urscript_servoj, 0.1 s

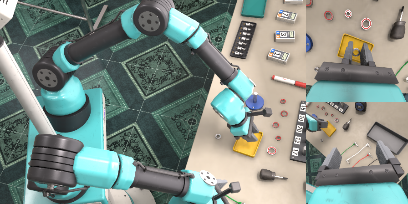R joints 15 13 113 45 19 97, 555 -383 232, 67 30 -68, 38 -92 -4, 94. L joints -20 57 85 129 -23 40, 684 -85 59, 45 -15 -88, -33 -94 -1, 23. Camera 445 -921 1546, -5 57 -82, 99 -8 -12
servoj([0.2692, 0.2244, 1.9772, 0.7865, 0.3267, 1.6853]) # right
rq_move(0) # right
servoj([-0.3439, 0.9877, 1.4891, 2.2591, -0.4024, 0.7024]) # left
rq_move(194) # left

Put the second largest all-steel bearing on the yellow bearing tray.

servoj([0.2695, 0.2243, 1.9771, 0.7875, 0.3273, 1.6843]) # right
servoj([-0.3476, 0.9946, 1.4902, 2.2503, -0.3963, 0.7098]) # left
rq_move(220) # left
